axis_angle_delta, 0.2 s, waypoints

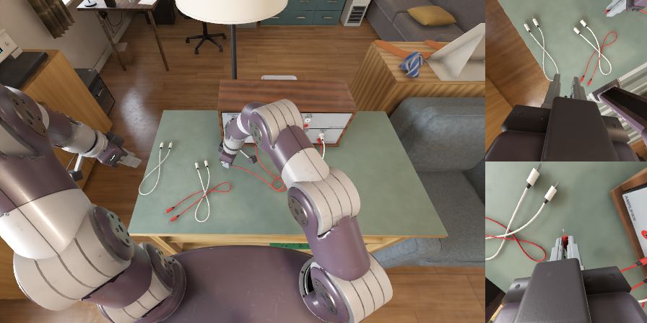R 528 62 48, 9 19 -98, 92 -39 1, 11. L 417 338 235, 29 -25 -92, -65 -76 0, 24. Base. Head 0 55. Camera 41 2 784, 56 0 -83, 0 -100 0

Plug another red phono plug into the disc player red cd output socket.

right position: 0.4 -3.7 3.3; rotation: -0.01 0.07 -1.00 7.9; gripper: 0.0
left position: 0.0 0.0 0.0
